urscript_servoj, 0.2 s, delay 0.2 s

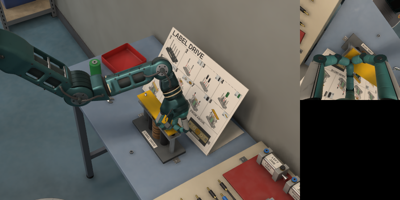R joints 21 34 70 -34 -83 -121, 538 -239 156, 0 0 -100, -14 99 0, 6, tips 0 -11 133, 12 7 137, -9 5 134. Torso joints 839. Base. Camera -37 -922 1263, 39 56 -74, 82 -57 1
servoj([0.3620, 0.5867, 1.2191, -0.6016, -1.4484, -2.1100])
rq_move(244)
set_thumb([0.000, -0.011, 0.133])
set_index([0.012, 0.007, 0.137])
set_middle([-0.009, 0.005, 0.134])
set_torso([0.839])
set_base([0.000, 0.000, 0.0000])

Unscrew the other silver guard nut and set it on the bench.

servoj([0.4187, 0.4983, 1.3844, -0.3126, -1.2589, -2.6706])
rq_move(234)
set_thumb([0.000, -0.016, 0.139])
set_index([0.011, 0.006, 0.136])
set_middle([-0.014, 0.008, 0.139])
